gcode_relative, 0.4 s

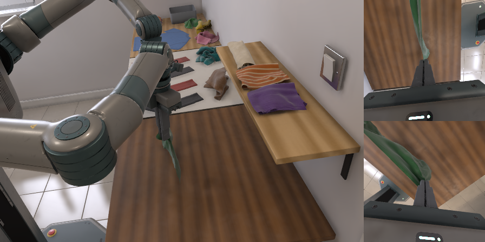R 600 -83 992, -5 3 -100, 59 -80 -6, 2. L 601 149 992, 1 -6 -100, -100 0 -1, 2. Base. Camera 643 -810 1528, 2 83 -56, 99 -10 -11

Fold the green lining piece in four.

T1 G91 G1 X-35.1 Y0.9 Z21.1 A-2.2 B6.8 C-4.9 S0.0
T2 G91 G1 X-36.7 Y0.4 Z20.8 A0.0 B0.0 C0.0 S0.0
